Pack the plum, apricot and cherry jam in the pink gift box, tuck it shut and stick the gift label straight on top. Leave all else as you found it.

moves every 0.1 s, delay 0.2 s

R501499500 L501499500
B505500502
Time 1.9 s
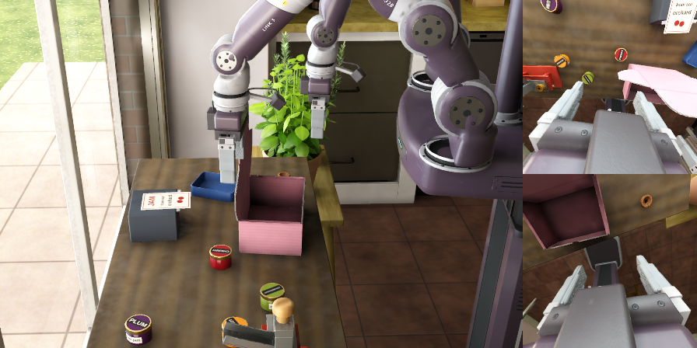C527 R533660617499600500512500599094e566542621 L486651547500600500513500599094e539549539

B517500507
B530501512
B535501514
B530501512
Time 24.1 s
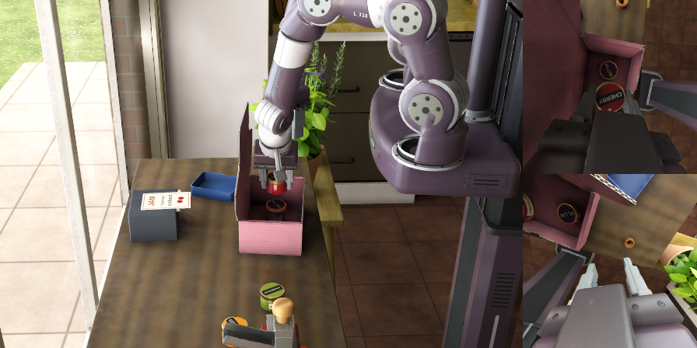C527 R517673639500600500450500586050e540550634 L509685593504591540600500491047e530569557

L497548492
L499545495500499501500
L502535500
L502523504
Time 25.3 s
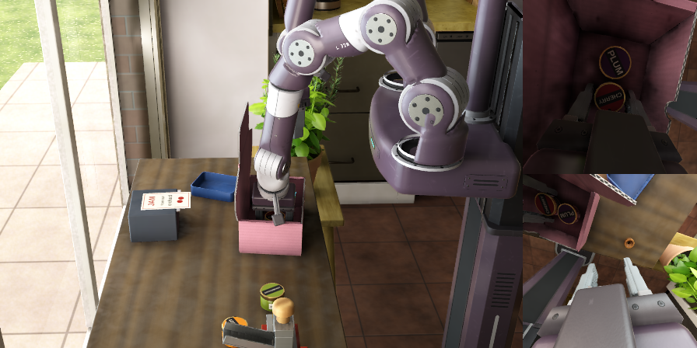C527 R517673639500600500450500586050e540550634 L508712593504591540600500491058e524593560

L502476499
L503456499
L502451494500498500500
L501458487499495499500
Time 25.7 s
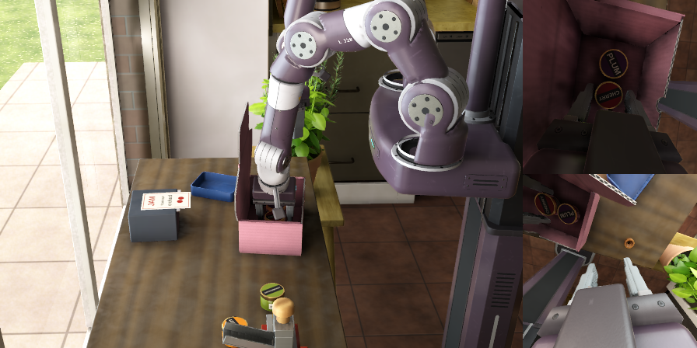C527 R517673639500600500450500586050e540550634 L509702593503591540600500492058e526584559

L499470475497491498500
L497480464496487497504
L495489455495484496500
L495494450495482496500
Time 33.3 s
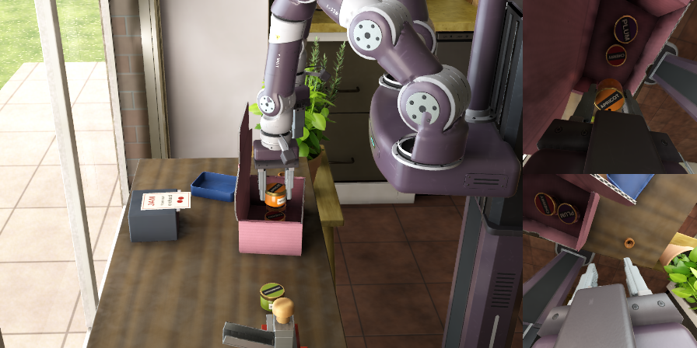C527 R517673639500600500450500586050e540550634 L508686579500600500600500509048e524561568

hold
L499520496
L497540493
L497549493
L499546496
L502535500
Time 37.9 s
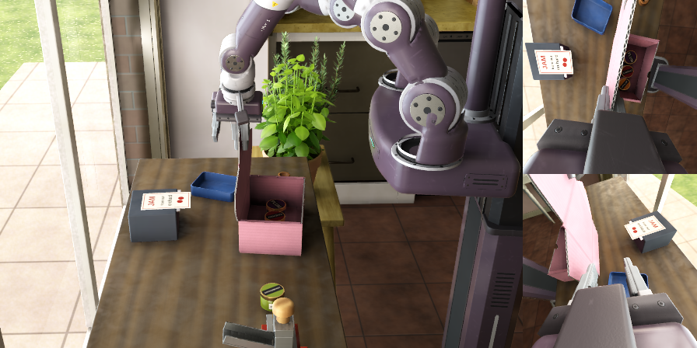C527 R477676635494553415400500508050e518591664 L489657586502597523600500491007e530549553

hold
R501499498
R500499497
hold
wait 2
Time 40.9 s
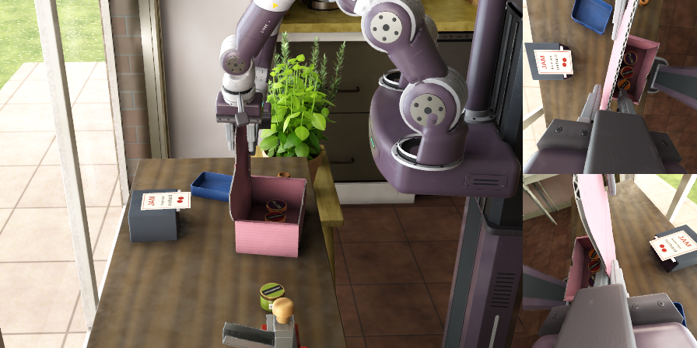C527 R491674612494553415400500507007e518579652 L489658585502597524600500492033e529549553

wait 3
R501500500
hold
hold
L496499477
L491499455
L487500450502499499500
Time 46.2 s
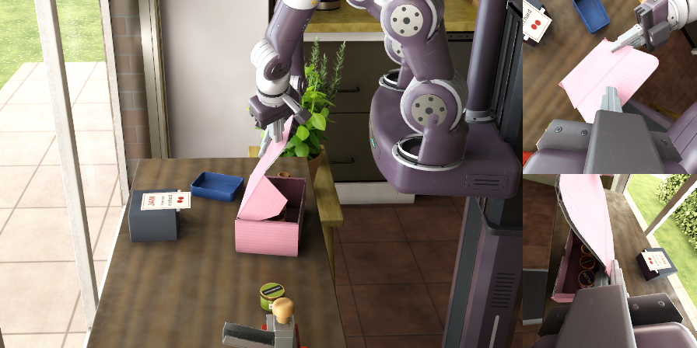C527 R501676611471547417412454505007e523581657 L510653591505590543586474545000e539543551

R501501500500502503500 L521517517
R502502499500502504500 L523523507
R502502499500502506500 L522528500
R503503499500502507500 L518531496e490520511
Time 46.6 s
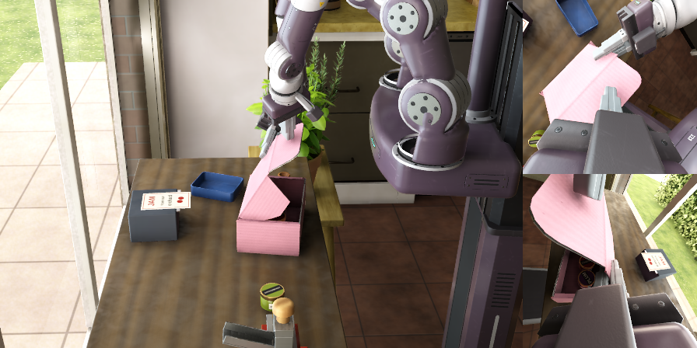C527 R502677611469546417414450505008e524582658 L517659600505590543586474544000e540546558

R504503499499502508500 L515533492
R504503499499502508500 L511534490
R505504499499501509500 L505532490
R505505499499501510500 L501529492
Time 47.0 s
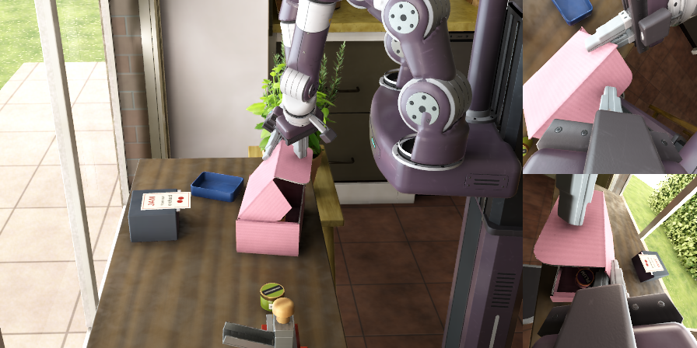C527 R504679611462543418421439504008e525586660 L523672599505590544586473544000e536555561

R506505500499501510500 L497526494
R506504500499500509500 L495523496
R504503500498500505500 L496514497
R502501500498500501500 L498505498
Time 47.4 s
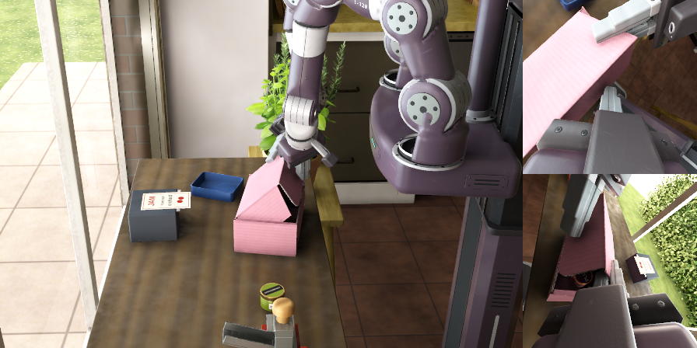C527 R506681610455538419432427504007e526592662 L523683596506590544586473544000e531565562

hold
hold
R504504499499500506500 L502508499
R507507499500500512500 L504514499500501500500
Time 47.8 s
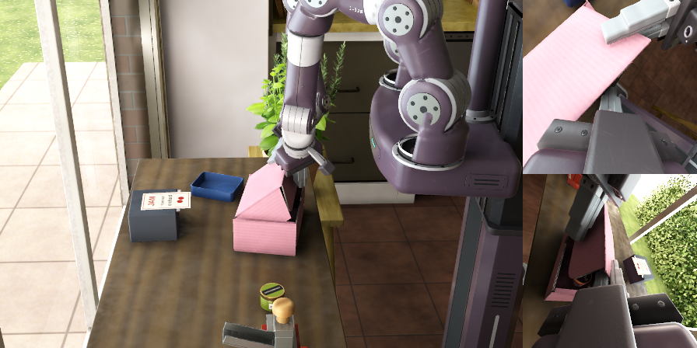C527 R506681610454536419434425504007e526593663 L522686596506590544586473544000e530566563

R507508499499500513500 L504512500
R506508499499500511500 L503508500
R506507499499499510500 L502503499
R505507498500499508500 L501496498499499501500
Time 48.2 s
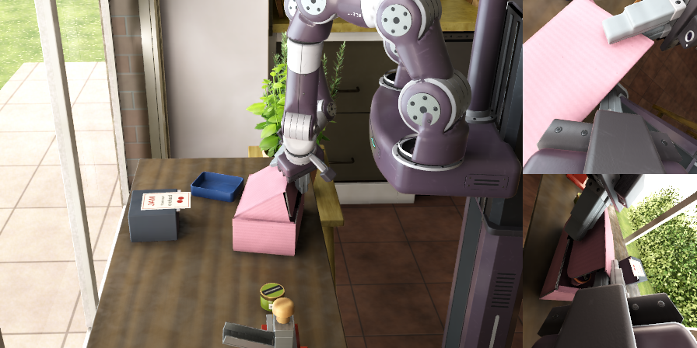C527 R508684610448529419448415503007e528602666 L524690596507590544586472543000e530571564

R504505498500499504500 L499478493495495499500
R503503498500499501500 L496461488492491498500
L483465490493492498500
R502500499 L471479497495495499500
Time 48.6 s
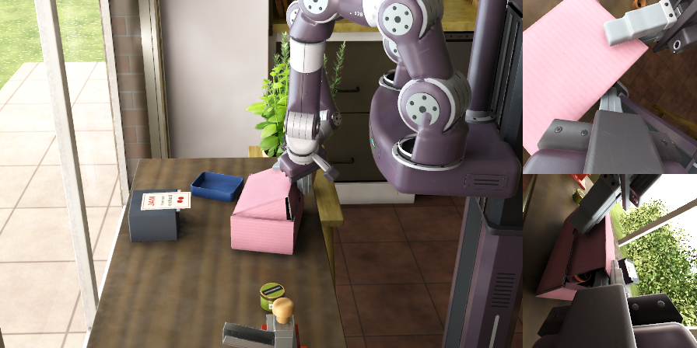C527 R509686610445523420457410503007e529606667 L524685594506592540584474548000e533562562

L471496501
R502500500499500499514 L479506501499499500500
L490506500
hold
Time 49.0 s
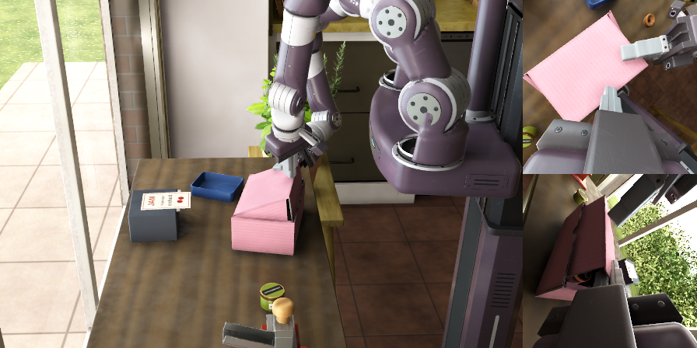C527 R509686610446523419457410502007e529606667 L514679593505594534580476555000e527559562

hold
R502498501 L501499499500500500500
R511494514
R520489528499500500508
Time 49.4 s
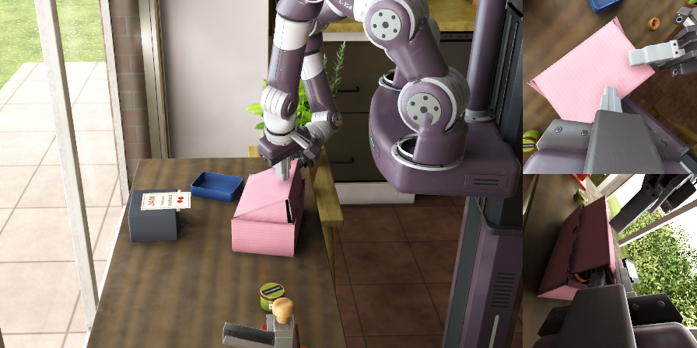C527 R510687611446523419457410503022e529607667 L512680593505594534580476555000e527560562

R523483535
R519480534500499500500 L502500500
R498485526501499500500 L505505499
R476494516501499500500 L507512499
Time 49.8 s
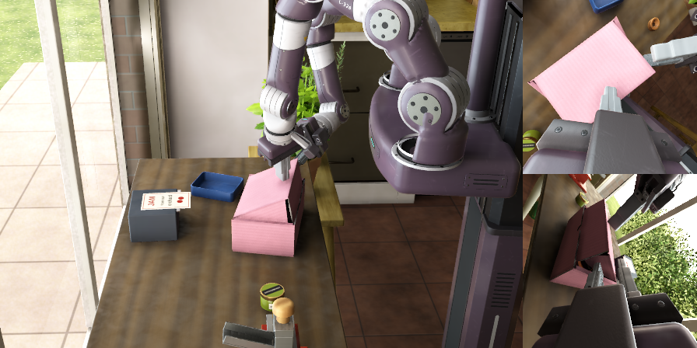C527 R517681623445523419457410504030e543600681 L512680593505594534580476555000e527560562

R459502507502499500500 L509518499
R450508503502499500500 L511520499
R448511501502499500500 L511520499e497517507
R450511499502500500500 L509519499
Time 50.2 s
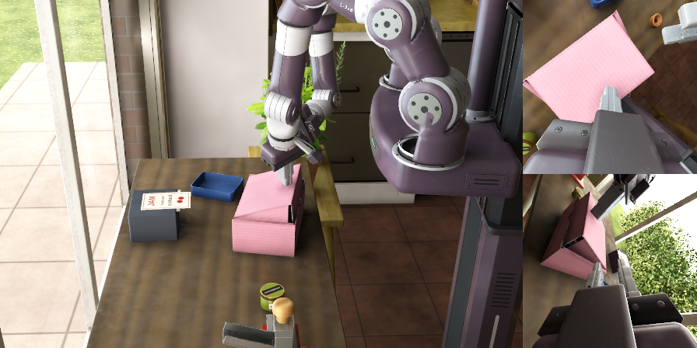C527 R506680629447525419456410501030e534598676 L515686593505594534580476555000e527565564

R453511494502501500500 L507515498
R456511489502501501500 L504510498
R460511483502500501500 L503505498
R463511478502500500500 L502499499
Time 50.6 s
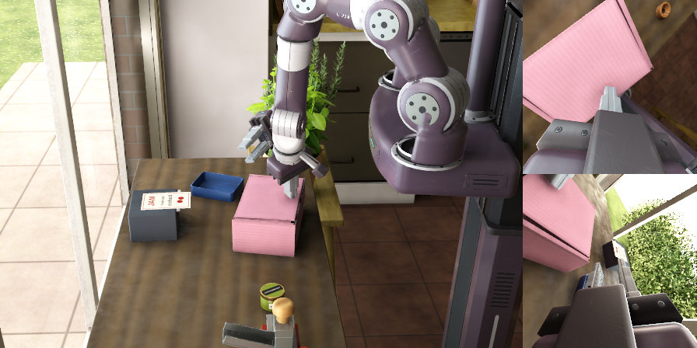C527 R484685628448527419456410499030e524603667 L517693593505594534580476555000e526571566

R467512473502501500500 L501481499
R471513469502501500500 L501465499
R473512466502501500500 L502473499
R476511467
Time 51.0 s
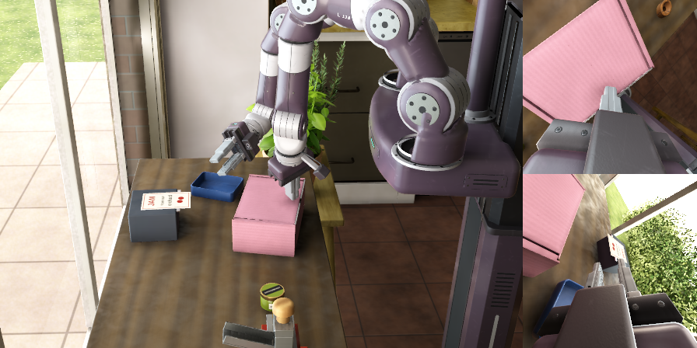C527 R469690617449528419457410497030e516609655 L518688593505594534580476555000e528564564

R485507479
hold
hold
hold
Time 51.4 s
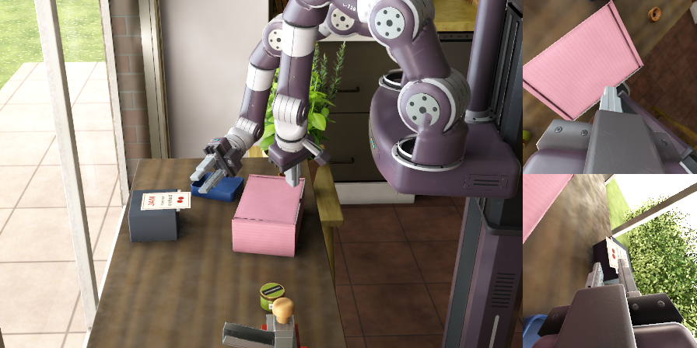C527 R460694607448529419456410496030e513613647 L518684593505594534580476555000e529562564

L501499499
hold
R498501494
R494503486501500500500
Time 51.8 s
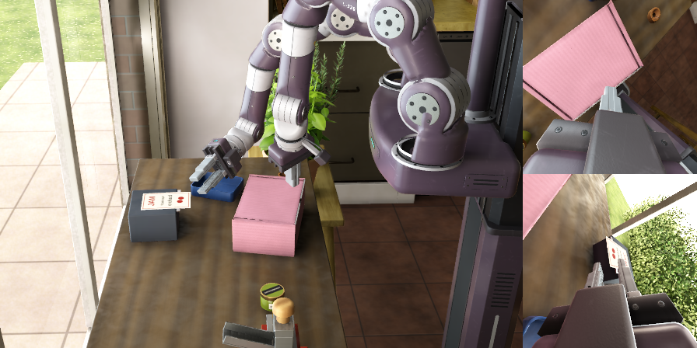C527 R460694607448529420457410496030e513613647 L518684593505594534580476555000e529562564

R492504481
R492502482
R493500484
R494500485500501500500
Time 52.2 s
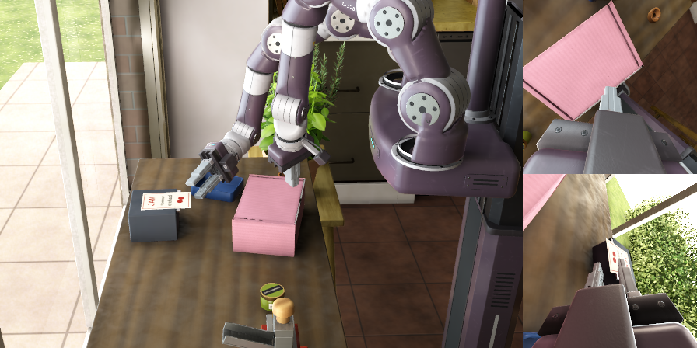C527 R457696601448530420456410495030e512615642 L518684593505594534580476555000e529562564

R496499489
hold
R500498499
hold
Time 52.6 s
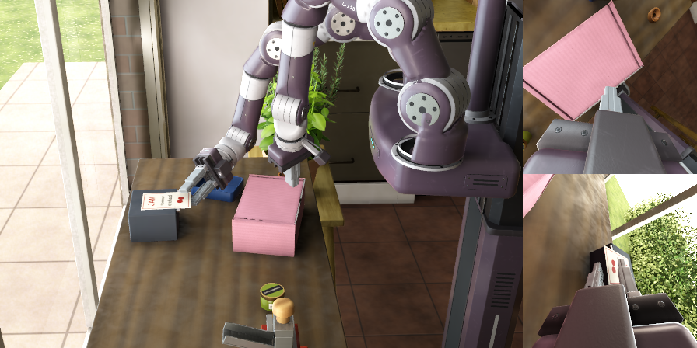C527 R455696596448529420456410495030e511615638 L518684593505594534580476555000e529562564

R501499500500500500470
hold
hold
R499503499
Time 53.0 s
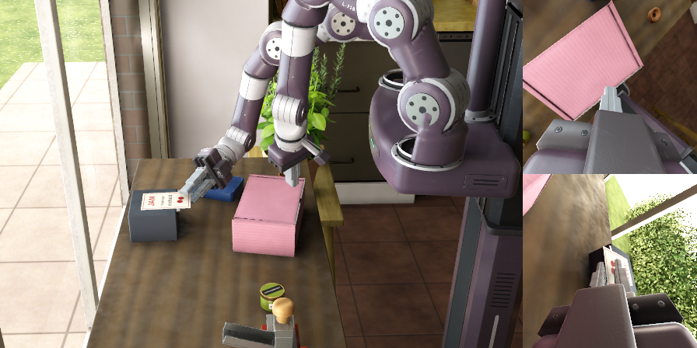C527 R455695596447529420457410496003e511615639 L518684593505594534580476555000e528562564

R501505499
R502498499
R503490499
R504480499
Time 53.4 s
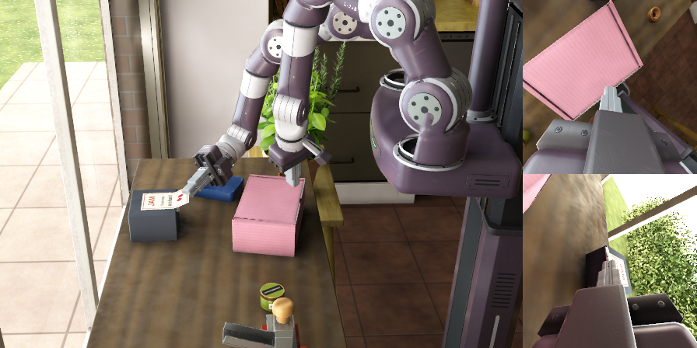C527 R455693596447528420458409496000e511613639 L518684593505594534580476555000e528563564

R506472500
R506468500
R504470500
R503474499
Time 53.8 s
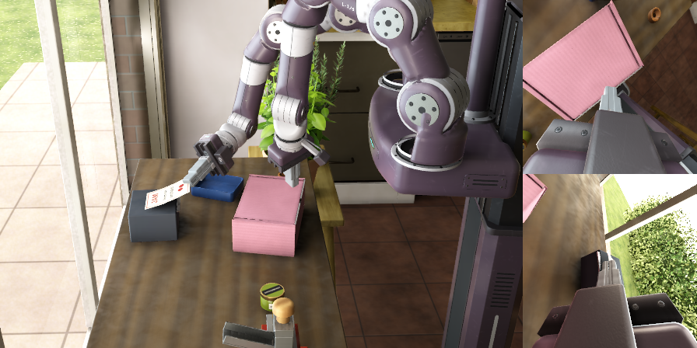C527 R456683596447530420456410496000e512602639 L518684593505594534580476555000e529562564

R502482499
hold
hold
hold
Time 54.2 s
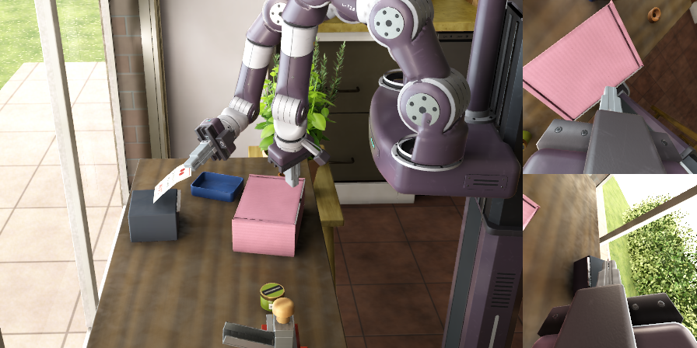C527 R457676596447530420456410495000e513595639 L518684593505594534580476555000e528562564

R521499509500502505500 L495495494498496500500
R542499518500504510500 L490491488496491499500
R551499522500506511500 L489489486495489499500
R551499522500506511500e512506526 L488490486495490499500e499494497
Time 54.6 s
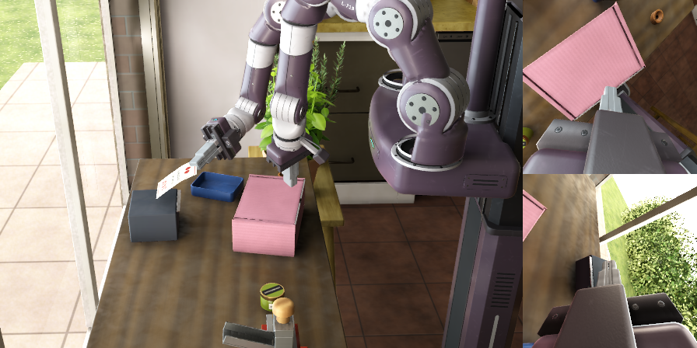C527 R465676600443526422462407497000e515594642 L515682590504595532576477561000e528560563

R551499522500506511500 L487490488495490499500
R550500521500505512500 L487491489495489499500
R550501519500505511500 L488493492495488499500
R550500515500505511500 L488494496495488499510
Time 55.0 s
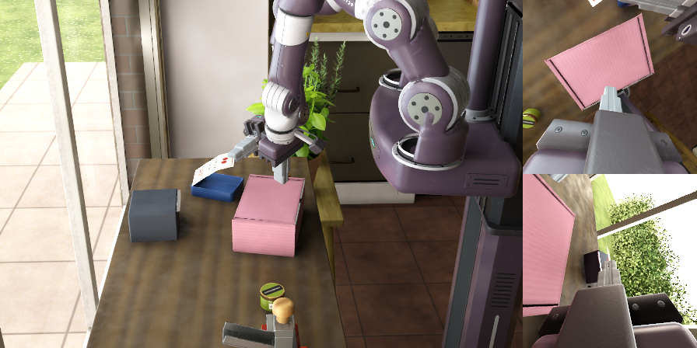C527 R487676610433516428478403499000e522598655 L510678585501597525565480574000e527556560

R549502504500505511500 L489495500494488498508
R546504493500505510500 L489497504494487498503
R539506482500504509500 L488498507493486499500
R531508474500503507500 L487499510493485499506
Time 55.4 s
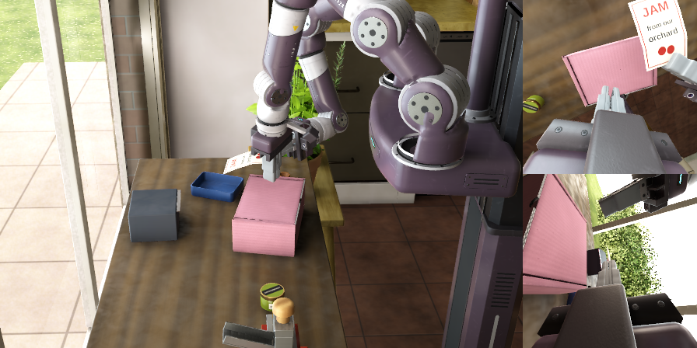C527 R507677613426506433492400500000e533610666 L505676585500599517550485585013e526555562

R519509469500502504500 L487500512493484499500
R509510467501501502500 L487500514493484499507
R502511466 L488500515493484499500
R500510469 L489501513494485499500
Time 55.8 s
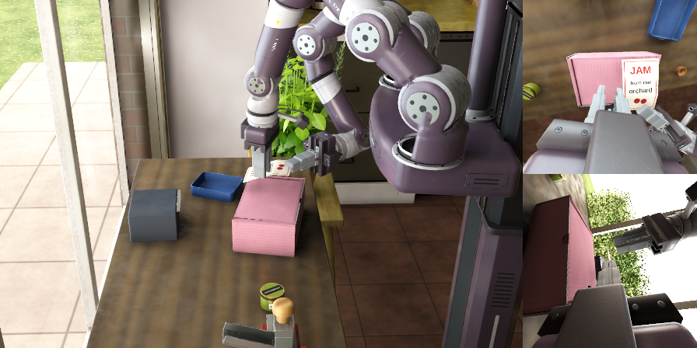C527 R516681601423500436500400500000e531622654 L499676591499600506529494595026e526558568

R500506480 L494500508496491499500
hold
L501499500
R501499500
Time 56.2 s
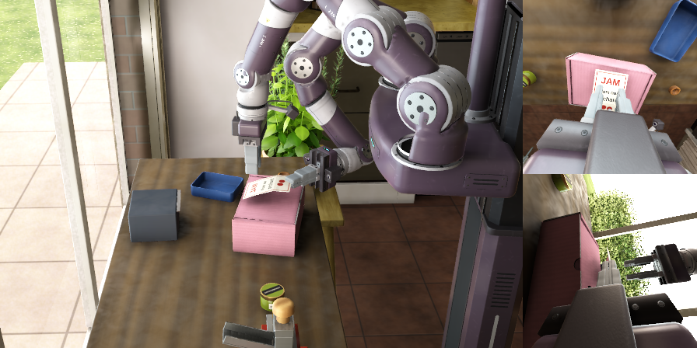C527 R515684592423500436500400500000e526626636 L495676595500600500516500599026e526561572

hold
hold
hold
hold
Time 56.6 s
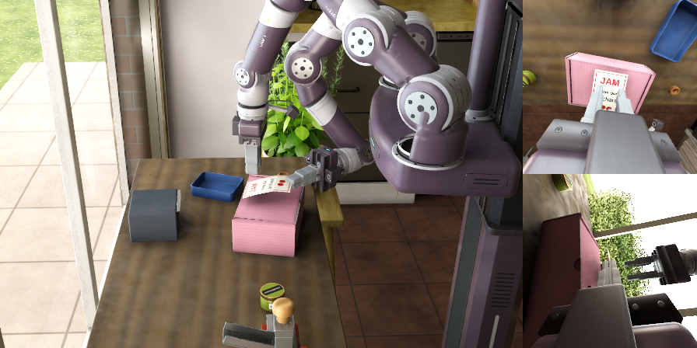C527 R515684593423500436500400500000e526626636 L495676595500600500516500599026e526561571

hold
L501499499
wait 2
R503503499 L502511499
R504506499 L502523499
R503508499500501500500 L502528499
R502507499 L501527499
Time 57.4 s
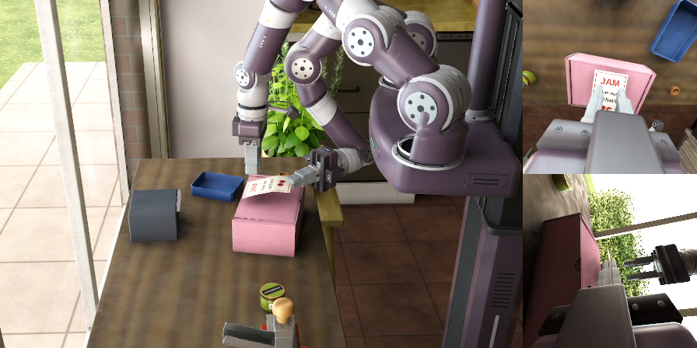C527 R516685592423500436500400500000e526627636 L496680595500600500516500599026e524564573

R502505499 L502523499
R501504499 L502518499
L502515499
L501512500
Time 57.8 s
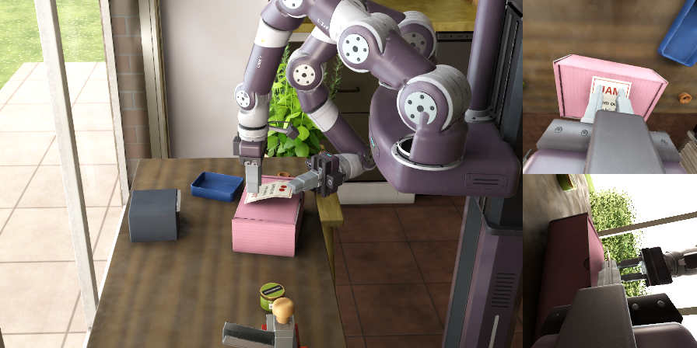C527 R516688592423500437500400500000e527630635 L496691595500600500516500599026e521572576

L500507500
R501499499500500501514
L500504500500499500500
hold
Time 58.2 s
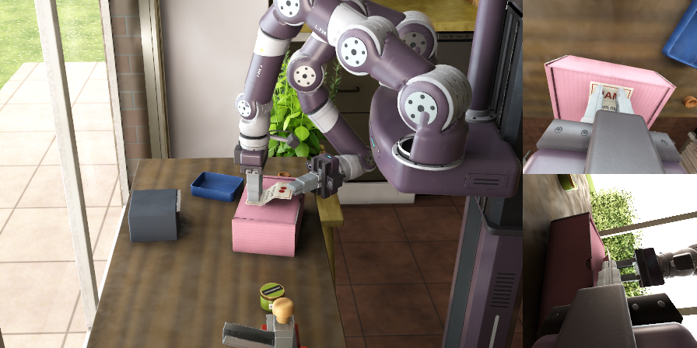C527 R516689592423500437500400500001e527630634 L496694595500600500516500599026e520574576

hold
R502500501
R512499504
R521498508 L501502499
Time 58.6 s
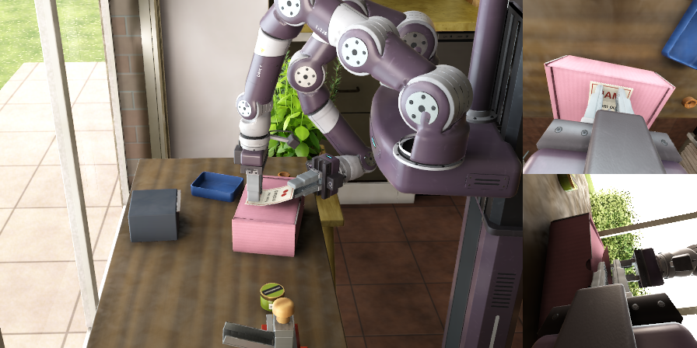C527 R516688592423500437501400500014e527631635 L496694595500600500515500599026e520574576

R519495519 L503496499
R513493530499500500500 L507489499
R509491538 L514488498
R509490542 L521495496
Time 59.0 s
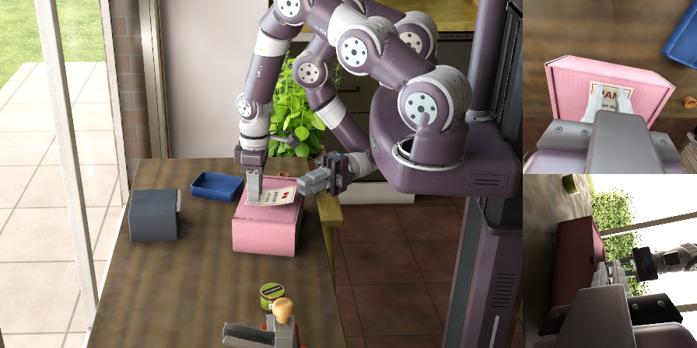C527 R523688599422500437500400500014e539631659 L497693595500600500515500599026e521572576

R508490543 L516507496
R507492541 L507514497
R504495527 L501511498
R501498511
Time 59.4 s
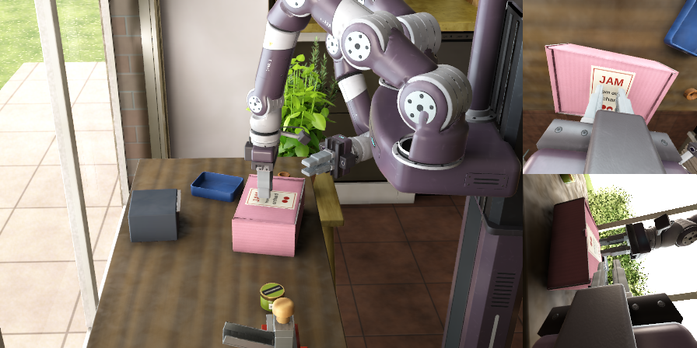C527 R527684617422500437500400500014e561622683 L503694594500600500515500599026e522572578

R499500501500499501500 L503496498
L507488497
L514488497
L520495496
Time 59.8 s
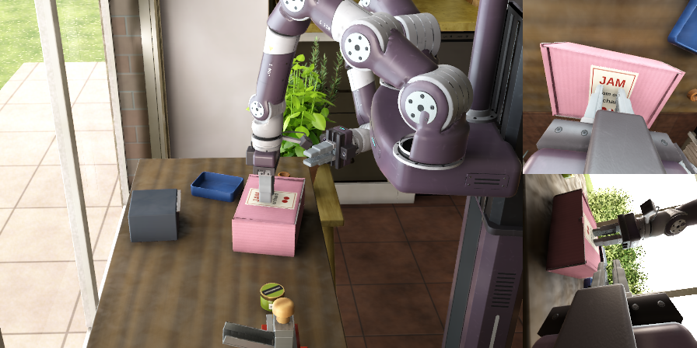C527 R527684622423500436500400500014e563621684 L504694594500600500515500599026e523570577

L516507497
R501499500 L507515498
L502512499
hold
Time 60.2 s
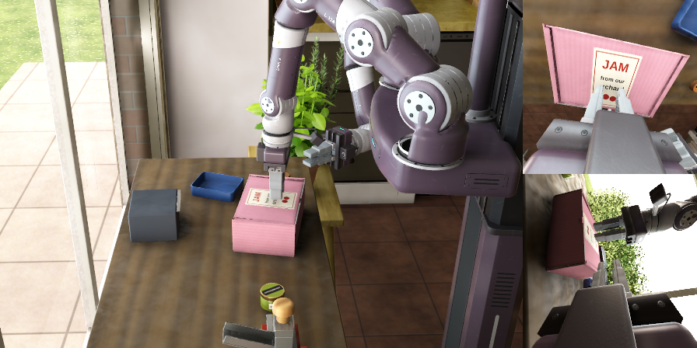C527 R527684622423500436501400500014e563621684 L510694593500600500515500599026e524571579

L503495499
L506487498
R501499499 L513488498
L519496496
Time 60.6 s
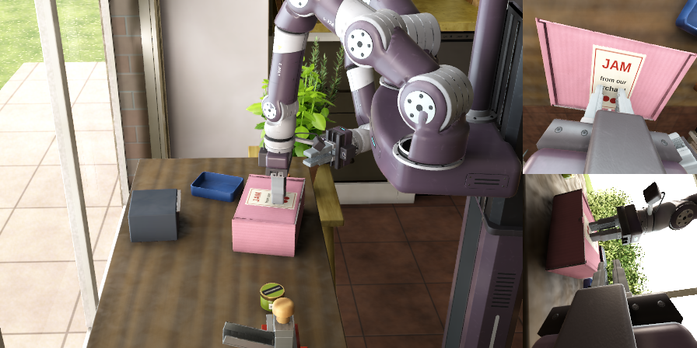C527 R527684622423500436500400500014e563621685 L511694593500600500515500599026e526569579

L515507496
L507514498
L502512499
hold
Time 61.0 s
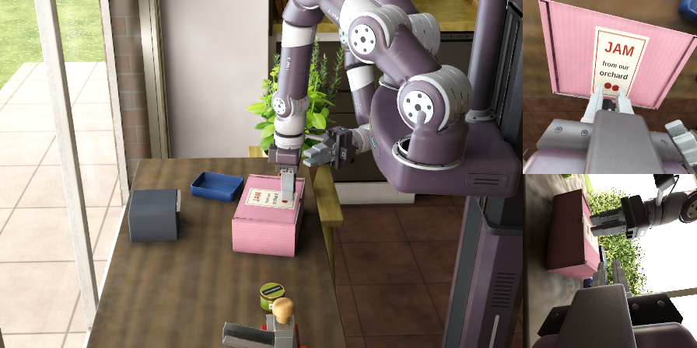C527 R527683622423500436500400500014e563621685 L516694592500600500515500599026e527570581

hold
hold
hold
R499499499
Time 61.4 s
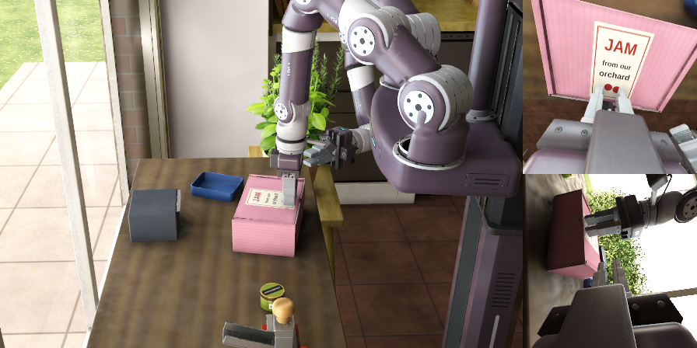C527 R527684622423500436501400500014e563621685 L517695592500600500515500599026e527570581

R498499499
hold
hold
hold
R502496507500500500515 L499485494500500500508
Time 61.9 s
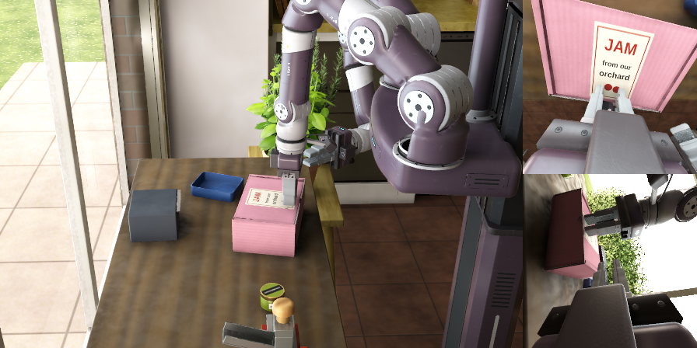C527 R527683622423500436501400500014e562621684 L517695592500600500515500599026e527570581

R503491515500500500530 L498468487500500500531
R504489518 L497460477
R504489518500500500517 L496461469500500500523
R503490518 L496462465
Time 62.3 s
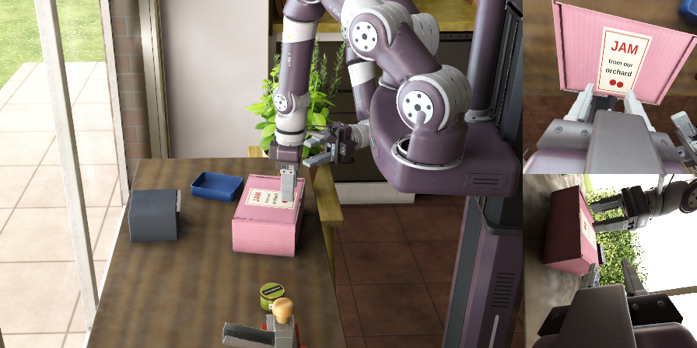C527 R528681627423500436500400500044e566617687 L516685587499600500515500599057e529560574

R503491516 L496465467
R502494510 L497478479
R501497503 L499491492
hold
